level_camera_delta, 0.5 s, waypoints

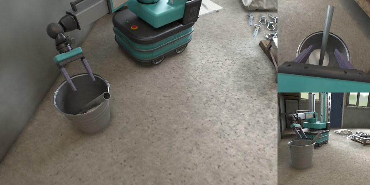R -293 629 583, 38 77 -52, -69 -15 -71, 96. Camera 927, -3 77 64, 100 3 0

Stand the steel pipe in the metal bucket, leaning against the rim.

R468399571498512516532
